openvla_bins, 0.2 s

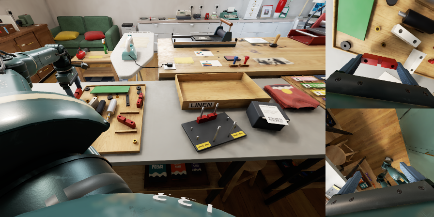R 463 245 80, -1 75 66, -16 65 -74, 110. L -452 -83 715, -1 75 66, 16 66 -74, 95. Base. Head 41 42. Camera 1329, 0 -74 -67

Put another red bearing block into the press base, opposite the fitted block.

128 128 128 128 128 128 255 149 115 106 128 136 134 207 128 128 128 128 128
